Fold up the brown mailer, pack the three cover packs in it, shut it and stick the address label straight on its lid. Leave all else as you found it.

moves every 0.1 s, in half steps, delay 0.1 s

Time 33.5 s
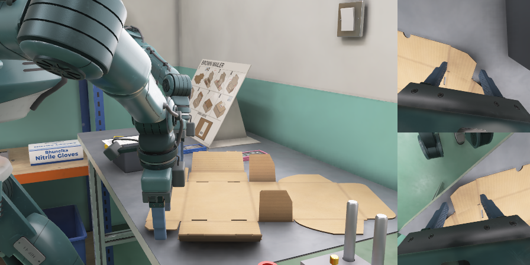C513 R483590432501598521503479598075e472502354 L486589513499598479502521598075e446508580

R501500514 L499500486
R501500514 L499500486
R501500514 L501500487
R500498516 L501498487
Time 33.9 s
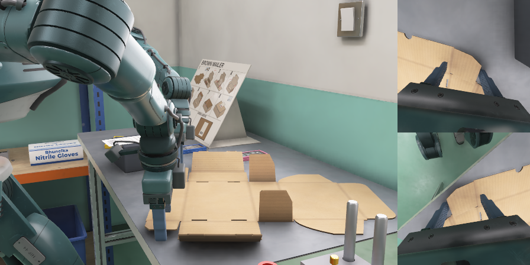C513 R483591434501598520503480598075e473503357 L486590510499598479502521598075e448509579

R501488514503500499500 L501488487
R502478517 L500478484496500500500
R501472523507500499500 L499474477e504486500
R502472526 L498476474493502501500
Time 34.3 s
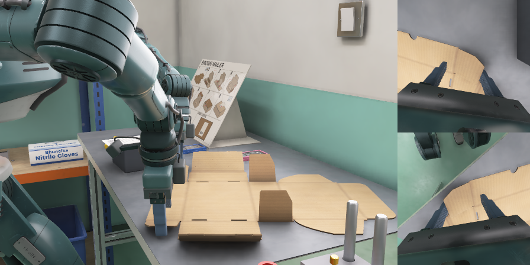C513 R483589436501598520503480598076e474502358 L486587508500598480502520598076e449508579

R501476528507498499500 L499478472493502501500
R500478525506498501500 L500478475
R499480527506500501500 L500478475496500500500
R501484523 L500484475496500500500
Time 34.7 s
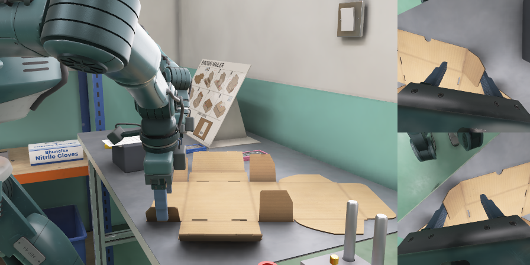C513 R483584441500597524503476597075e475500359 L485582503499597476503524597075e451506578

R500490516503500499500 L500492484
hold
L500498500
hold
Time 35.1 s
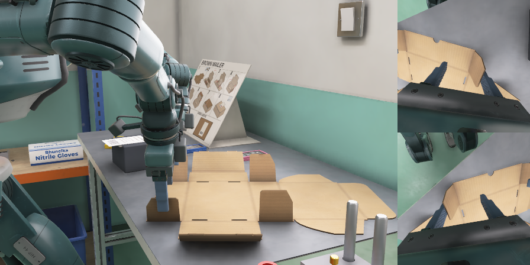C513 R483581445501597526503474597075e476500361 L485580500499597475503525597075e452506577

hold
hold
R499494506503500499487e501494503 L499496493497500501487
R499490513507500499475e500494500 L499490486493500501474
R500492525512500500500 L500492475488500500500
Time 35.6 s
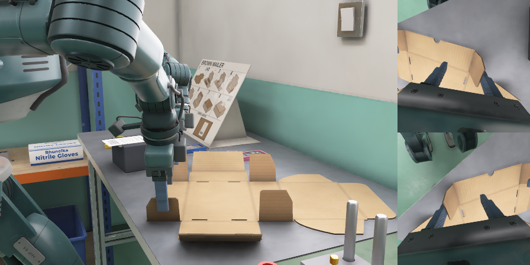C513 R483581445501596527503473596075e476499361 L485580499499596474503526596070e452506577

R500500532515500502471 L500500468484500500476
R501512539518500501500 L499512461482500499500
R503522540516500500487 L500520459482500499492
R502534538513500498500 L499534461488500500500
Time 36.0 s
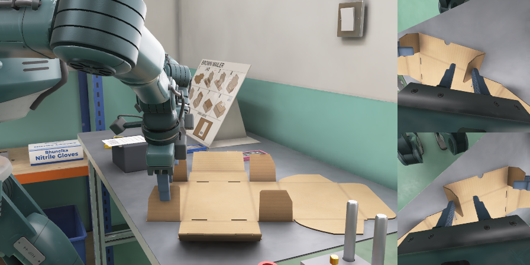C513 R483581452501593536503464593039e476502362 L485580493499593464503536593037e453507576

R501542530507500499500 L499542470493500501500
R500530516504500500500 L498532483
R500508504 L500508496
R500484496 L501484503
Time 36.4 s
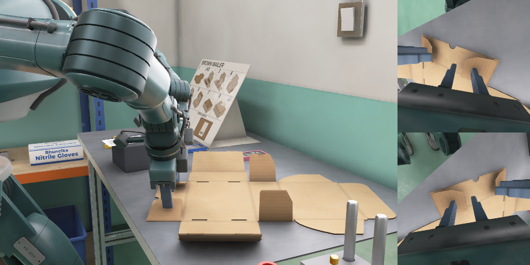C513 R484588458501591542503458591035e478509365 L485587487499591458503542591035e456512573

R499466493e498474492 L501466507
R500458491e497466489 L500458509
R498460492 L500460509e490480510
R498476495 L499476506e495486504
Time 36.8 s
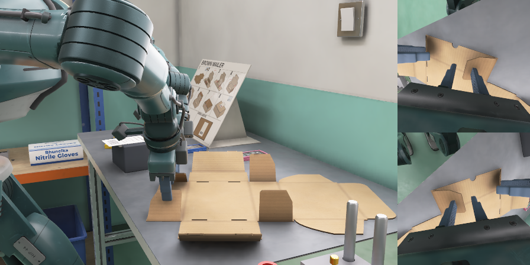C513 R484582457501591542503458591035e477504364 L485581488499591458503542591035e454510575

Le499490502
L500500500
hold
hold
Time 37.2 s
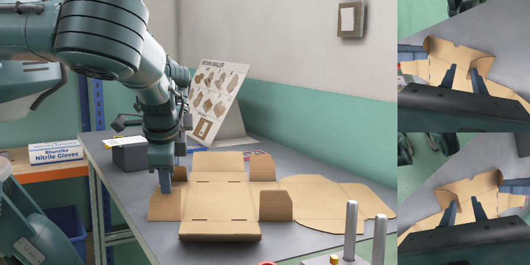C513 R484579456501591543503457590035e477502362 L485578488499591458503542591035e454507576

R499482486500500500497 L507478513502508497500
R498466471497500501489 L512456523504516493500
R494458465489500499500 L516456520507524488500
R487464465481500501492 L518470512510530487500
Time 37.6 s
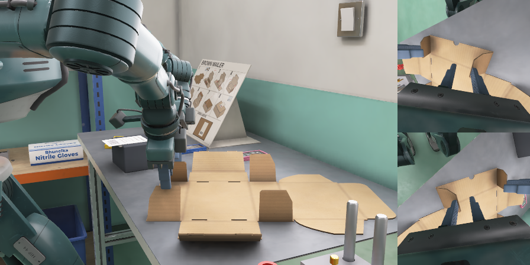C513 R483575453501591542503458591024e475500359 L486573491499591459509541591035e452505577

R474474469476500503500 L525484500510534487500
R461486471474500502493 L530494491511534488500
R455498475472498501500 L530500487511534488500
R453506478472500501492 L531504485510534487497
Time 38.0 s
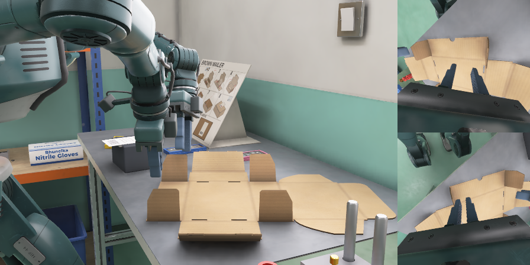C513 R478569446501596527503473596008e475493360 L491569491499594466534532588035e456503574

R455520482474500502500 L529506484510536487500
R463532484475500500500e521494548 L529508482510536490500
R478544490478500502500e521506553 L529510482510534490500
R493550496484500500500 L529512482510534490500e535492467
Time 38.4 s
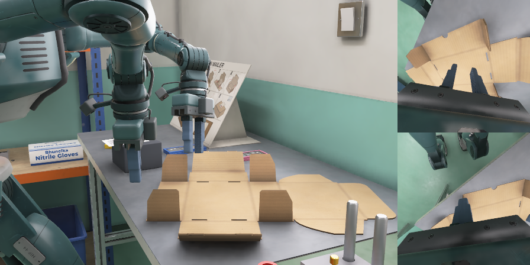C513 R469573442501600508503492600000e479490369 L498570488499596473558522578032e464503567

R501554498490500501500 L526512482509534491500
R505550498 L524512481509536491500
R504532500 L523518483511536492500
L520522484511536492500
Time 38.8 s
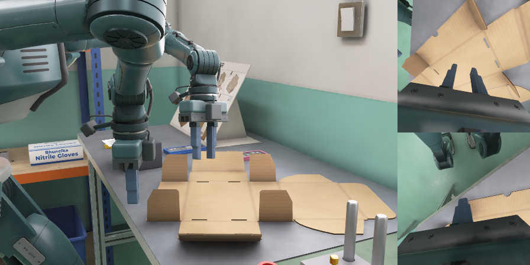C513 R469584441500600500503500600000e482495375 L503572484499598480578513561032e470502559

R500500500 L516526484510534494500
L512528486510534494500
L509530489509536496500
L505532491509536496497
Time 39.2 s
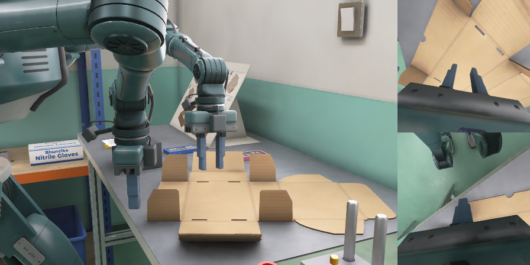C513 R469585441500600500503500600000e482496376 L507578481500599488592505540032e475504552

L500534491509536496497
L500534491509536496500e515506469
L500534491511536497500
L500534491510534499500
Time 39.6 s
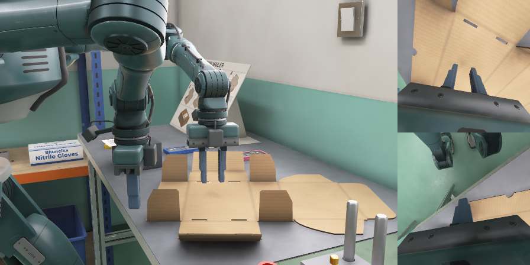C513 R469585441500600500503500600000e482496375 L508585479500600495599501513029e478507545

L498538495505522498500
L500538500
R509500500 L500524500500500500500
R521498500 L500518500
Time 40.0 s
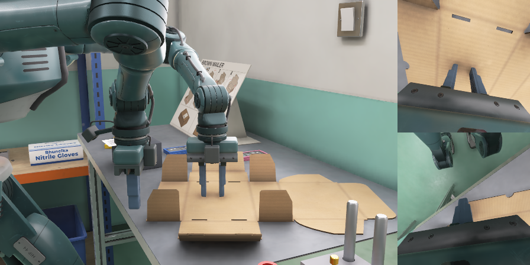C513 R469585441500600500503500600000e482496376 L508592478500600500600500497029e480510541

R525486500
R525472500
R528468499
R532470500
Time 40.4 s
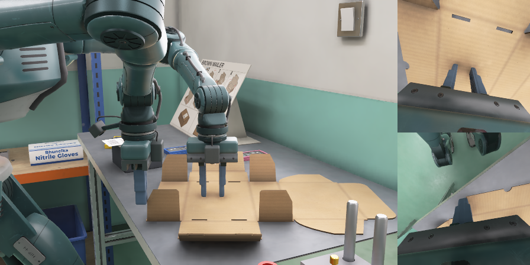C513 R473582441500600500503500600000e481494374 L508592478500600500600500497029e480510541

R539474499501500498500
R544478499
R549486498
R554492498e498490499
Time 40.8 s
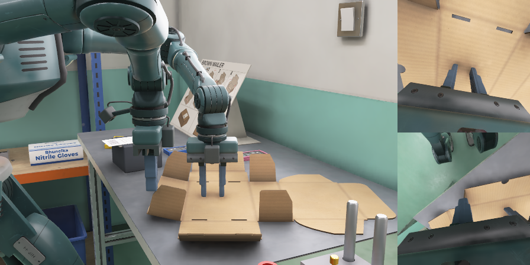C513 R478576441499600500503500600000e480491372 L508592478500600501600500497029e480510541

R554500498
R551508499
R549514498
R549520498
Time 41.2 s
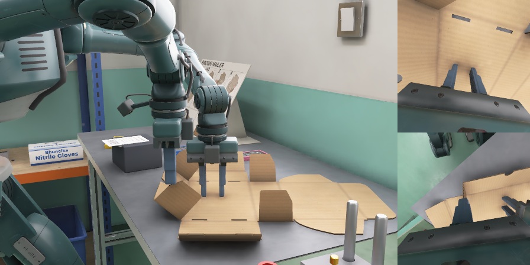C513 R488573441500600500503500600000e480490372 L508592478500600500600500497029e480510541

R545528497
R542526498
R552504497499500497500
R566480496498500495500e501490510
